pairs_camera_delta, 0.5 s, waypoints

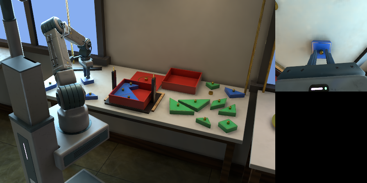R -331 -102 1958, 0 87 50, -57 -41 71, 28. Base. Camera 939, 0 -87 -50

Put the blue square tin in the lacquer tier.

position x=+0 y=+3 z=+2 rotation rx=+0.1 ry=+0.0 rz=+0.0 grip=-28 | base forward=+0 left=+0 turn_left=+0.0
